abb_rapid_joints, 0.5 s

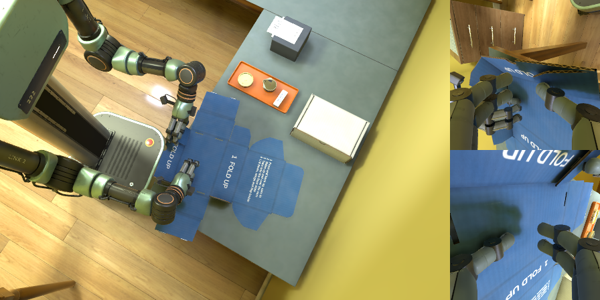R joints 17 -4 77 40 -90 -91, 513 -49 30, 3 69 -73, -8 73 68, 27, tips 0 -21 144, 12 23 147, -12 23 147. L joints 4 -8 99 38 -103 -86, 427 32 73, -4 -70 -71, 9 71 -70, 28, tips 0 22 145, 12 -23 147, -12 -23 146. Torso joints 759. Base. Camera 713 -256 1198, -10 26 -96, 94 34 -1
T_ROB_R: MoveAbsJ [16.5,-3.8,76.9,39.6,-90.1,-91.3], vmax, fine, tool0;
T_ROB_R: g_MoveTo 27.5;
T_ROB_R: Set_thumb [0.0,-21.5,144.3];
T_ROB_R: Set_index [11.5,23.1,146.6];
T_ROB_R: Set_middle [-11.5,23.1,146.6];
T_ROB_L: MoveAbsJ [4.3,-7.9,99.3,37.9,-102.7,-86.5], vmax, fine, tool0;
T_ROB_L: g_MoveTo 27.9;
T_ROB_L: Set_thumb [0.0,22.0,145.4];
T_ROB_L: Set_index [11.5,-23.1,146.6];
T_ROB_L: Set_middle [-11.5,-22.9,146.2];
Set_torso [759.3];
Set_base [0.0,0.0,0.0];

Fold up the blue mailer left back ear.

T_ROB_R: MoveAbsJ [16.5,-3.6,75.0,39.7,-89.0,-92.2], vmax, fine, tool0;
T_ROB_R: g_MoveTo 57.1;
T_ROB_R: Set_thumb [0.0,-51.3,148.5];
T_ROB_R: Set_index [11.5,22.8,146.8];
T_ROB_R: Set_middle [-11.5,22.8,146.8];
T_ROB_L: MoveAbsJ [18.4,-6.0,85.8,30.1,-99.2,-82.0], vmax, fine, tool0;
T_ROB_L: g_MoveTo 30.0;
T_ROB_L: Set_thumb [0.0,24.0,145.4];
T_ROB_L: Set_index [11.5,-23.2,146.3];
T_ROB_L: Set_middle [-11.5,-23.2,146.3];
Set_torso [758.4];
Set_base [-0.1,0.1,0.0];
